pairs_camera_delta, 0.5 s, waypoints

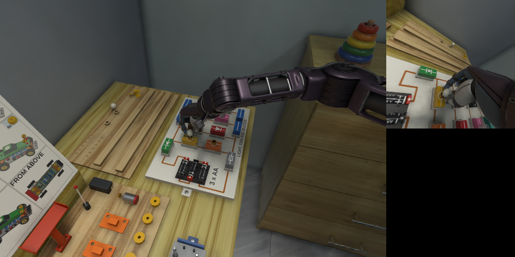R -8 9 701, -2 72 70, -71 -50 50, 2, tips 7 29 105, 21 50 106, 6 38 58, -9 35 51, -18 34 46. Base. Camera 568, 2 -72 -70

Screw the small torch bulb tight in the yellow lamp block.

position x=+0 y=+1 z=+0 grip=-2 thumb thumb_x=+11 thumb_y=+12 thumb_z=-5 index index_x=-6 index_y=-11 index_z=-5 middle middle_x=+0 middle_y=+0 middle_z=+0 ring ring_x=+0 ring_y=+0 ring_z=+0 little little_x=+1 little_y=+0 little_z=-1 | base forward=+0 left=+0 turn_left=+0.0
